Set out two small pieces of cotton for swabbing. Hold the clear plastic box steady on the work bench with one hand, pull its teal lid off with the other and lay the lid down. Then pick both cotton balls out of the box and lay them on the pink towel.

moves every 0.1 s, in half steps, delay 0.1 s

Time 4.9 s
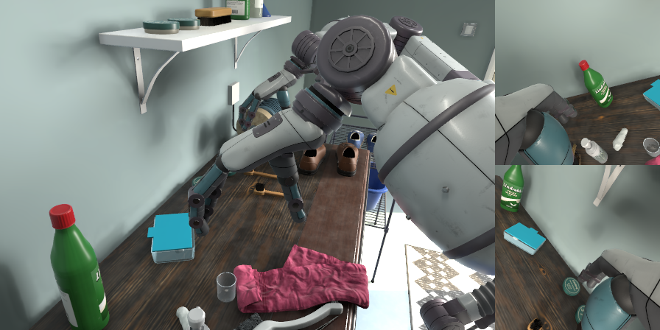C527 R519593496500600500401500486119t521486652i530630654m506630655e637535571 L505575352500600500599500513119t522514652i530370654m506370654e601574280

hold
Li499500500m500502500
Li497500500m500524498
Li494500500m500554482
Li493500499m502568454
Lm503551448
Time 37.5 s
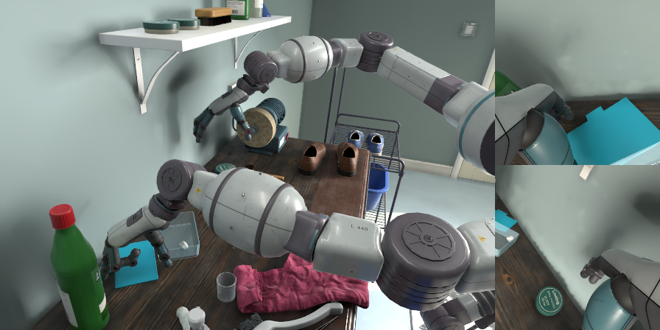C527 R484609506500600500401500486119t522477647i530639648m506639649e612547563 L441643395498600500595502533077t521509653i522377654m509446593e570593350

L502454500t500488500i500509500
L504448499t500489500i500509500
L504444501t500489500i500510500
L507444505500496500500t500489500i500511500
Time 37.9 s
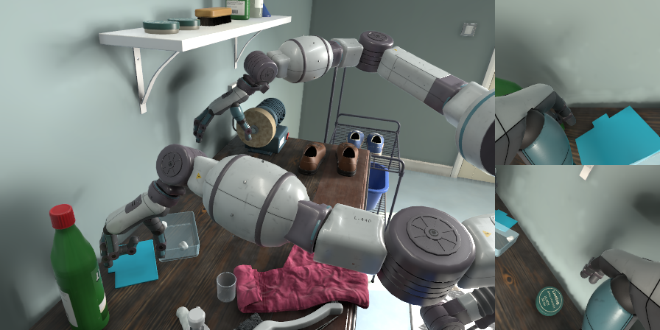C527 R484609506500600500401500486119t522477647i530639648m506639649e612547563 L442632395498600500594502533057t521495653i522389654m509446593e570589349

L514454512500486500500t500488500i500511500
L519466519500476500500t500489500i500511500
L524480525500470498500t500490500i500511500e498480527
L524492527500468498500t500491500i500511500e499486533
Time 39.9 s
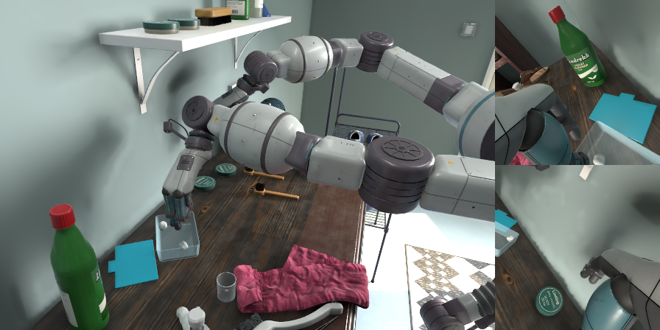C527 R484609506500600500401500486119t522477647i530639648m506639649e612547563 L465627420500600500521500598012t521465653i523419655m509446593e573578392

L500520498
R500500498
hold
R500500500 L500500500
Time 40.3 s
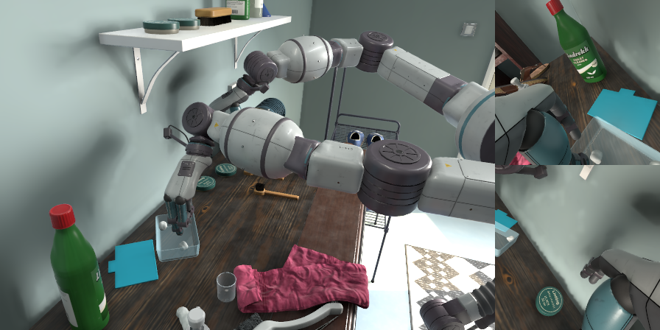C527 R484609506500600500401500486119t522477647i530639648m506639649e612547563 L465630420500600500521500598013t521465653i523419655m509446593e572579391

hold
L498508502500506500500
R500500500 L497514505500512500500
L497522505500516500500
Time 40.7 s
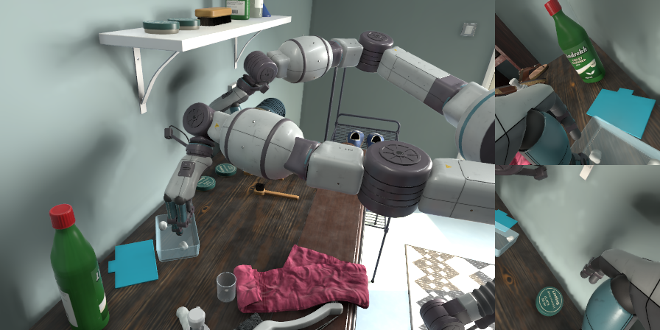C527 R484609506500600500401500486119t522477647i530639648m506639649e612547563 L465631420500600500525500597013t521465653i523419655m509446593e572581389

L496526503500518500500
L498532502500516500500
L498538502500512500500
L498538502e501516490
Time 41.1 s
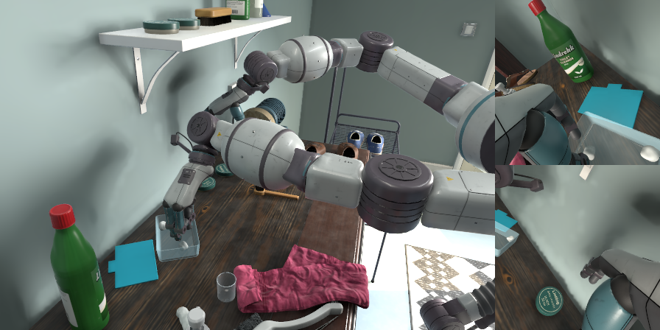C527 R484609506500600500401500486119t522477647i530639648m506639649e612547563 L465637421500600500535500594013t521465653i523419655m509446593e571585383

L500538502e501514496
L500534500
L500532498
L500518500
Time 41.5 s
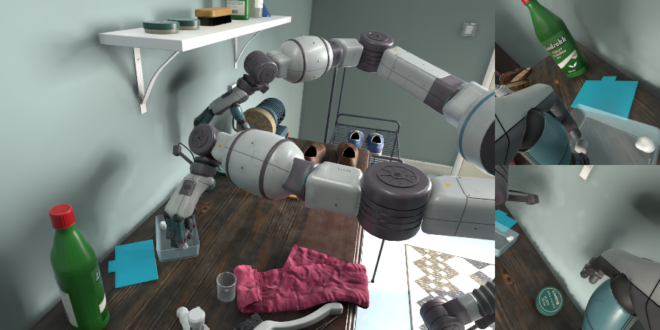C527 R484609506500600500401500486119t522477647i530639648m506639649e612547563 L464645421500600500536500593013t521465653i523419655m509446593e571588383

hold
L500502502
hold
hold
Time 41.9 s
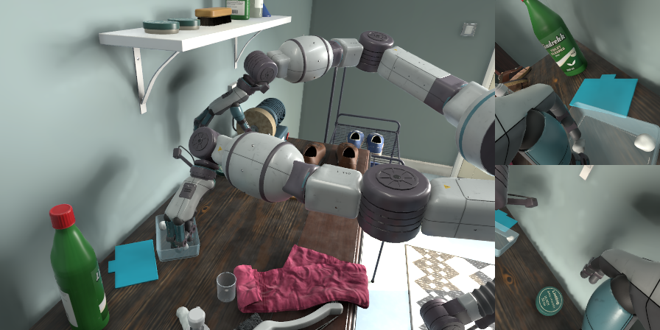C527 R484609506500600500401500486119t522477647i530639648m506639649e612547563 L464645421500600500536500593013t521465653i523419655m509446593e571588383

Lt500497500i500502500
Lt500494500i500505500
hold
Lt500495500i501505500
Lt500496500i501506500
